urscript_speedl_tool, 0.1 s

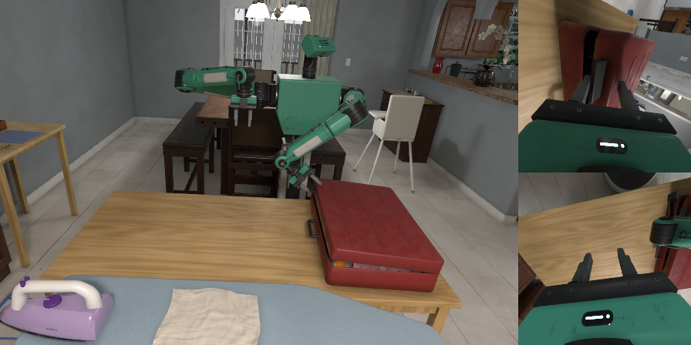R -49 403 1440, 0 100 0, 100 0 0, 48. L 304 685 1408, 79 61 -3, 61 -79 -2, 52. Base. Camera 1633, 2 41 91, 100 -6 0

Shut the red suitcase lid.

speedl(in_tool([0.000, 0.000, 0.000, 0.00, 0.00, 0.00]), a=5) # right
rq_move(143) # right
speedl(in_tool([0.001, -0.018, 0.010, -0.08, 0.00, 0.00]), a=5) # left
rq_move(140) # left
set_base([0.000, 0.000, 0.00])
